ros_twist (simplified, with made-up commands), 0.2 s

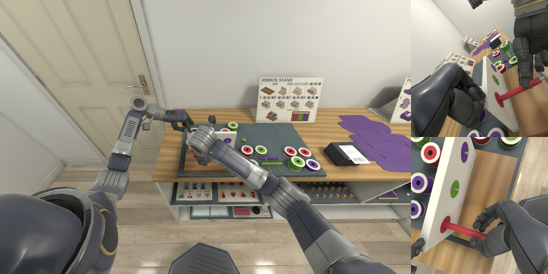R 483 160 132, 34 70 -63, 18 -71 -69, 17, tips 16 32 124, 23 64 125, 6 64 125, -10 40 65, -21 39 59. L 557 214 185, 16 -41 -90, -30 85 -44, 0, tips 21 -44 80, 17 -50 125, 6 -44 74, -10 -40 66, -22 -39 60. Base. Head 14 45. Camera 108 21 630, 68 17 -71, 25 -97 0

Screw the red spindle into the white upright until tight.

right_twist: {linear: {x: -0.010, y: 0.006, z: -0.010}, angular: {x: -0.44, y: -0.48, z: -0.35}}
right_gripper: {position: 0.023}
right_thumb: {thumb_x: -0.004, thumb_y: -0.007, thumb_z: 0.002}
right_index: {index_x: 0.000, index_y: 0.000, index_z: 0.000}
right_middle: {middle_x: 0.000, middle_y: 0.000, middle_z: 0.000}
right_ring: {ring_x: 0.000, ring_y: 0.000, ring_z: 0.000}
right_little: {little_x: 0.000, little_y: 0.000, little_z: 0.000}
left_twist: {linear: {x: 0.000, y: 0.000, z: 0.000}, angular: {x: 0.00, y: 0.00, z: 0.00}}
left_gripper: {position: 0.000}
left_thumb: {thumb_x: 0.000, thumb_y: 0.000, thumb_z: 0.000}
left_index: {index_x: 0.000, index_y: 0.000, index_z: 0.000}
left_middle: {middle_x: 0.000, middle_y: 0.000, middle_z: 0.000}
left_ring: {ring_x: 0.000, ring_y: 0.000, ring_z: 0.000}
left_little: {little_x: 0.000, little_y: 0.000, little_z: 0.000}
cmd_vel: {linear: {x: 0.000, y: 0.000}, angular: {z: 0.00}}
head: {pan: 0.00, tilt: 0.00}
